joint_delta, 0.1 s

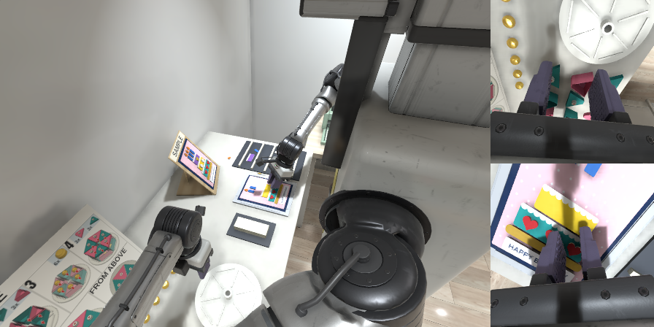R joints 45 71 -99 129 29 -43 34, 298 -277 39, 26 27 -93, 71 -70 0, 20. L joints 71 52 -92 133 69 -85 -4, 354 193 183, 0 0 -100, -100 -6 0, 44. Torso joints 587. Base. Camera 111 383 763, 32 -67 -67, -92 -40 -4

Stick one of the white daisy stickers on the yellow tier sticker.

R488539522526485486572510 B500500500
